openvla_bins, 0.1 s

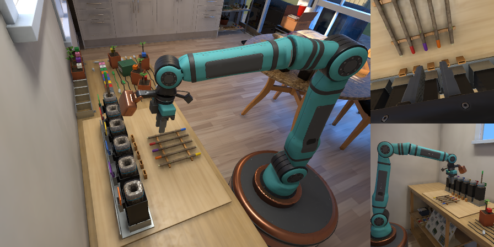R -93 12 789, -18 76 62, 40 63 -66, 26. Camera 1490, 8 -74 -67

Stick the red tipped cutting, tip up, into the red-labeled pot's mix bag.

132 126 146 130 131 125 60
